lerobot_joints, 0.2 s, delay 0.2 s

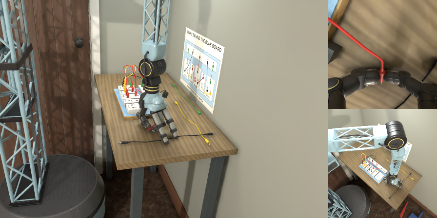R joints 38 82 0 98 12 -3 5, 496 -342 5, 3 -4 -100, 57 -82 5, 4, tips 0 -16 157, 30 111 168, 0 11 159, -30 111 169. Torso joints 899. Camera 265 -1342 616, 24 86 -44, 97 -23 8
{"j1.pos": 37.6, "j2.pos": 82.4, "j3.pos": -0.1, "j4.pos": 98.1, "j5.pos": 12.4, "j6.pos": -3.5, "j7.pos": 4.9, "grip.pos": 2, "thumb_x.pos": 0.0, "thumb_y.pos": -15.5, "thumb_z.pos": 156.6, "index_x.pos": 30.3, "index_y.pos": 110.6, "index_z.pos": 167.9, "middle_x.pos": 0.0, "middle_y.pos": 11.3, "middle_z.pos": 159.1, "ring_x.pos": -30.3, "ring_y.pos": 110.6, "ring_z.pos": 168.5, "t1.pos": 899.4}

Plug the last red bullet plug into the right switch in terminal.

{"j1.pos": 37.9, "j2.pos": 81.1, "j3.pos": -0.1, "j4.pos": 99.3, "j5.pos": 12.2, "j6.pos": -2.9, "j7.pos": 4.8, "grip.pos": 0, "thumb_x.pos": 0.0, "thumb_y.pos": -2.0, "thumb_z.pos": 148.6, "index_x.pos": 30.3, "index_y.pos": 104.7, "index_z.pos": 172.1, "middle_x.pos": 0.0, "middle_y.pos": -10.8, "middle_z.pos": 145.6, "ring_x.pos": -30.3, "ring_y.pos": 105.3, "ring_z.pos": 171.3, "t1.pos": 899.3}
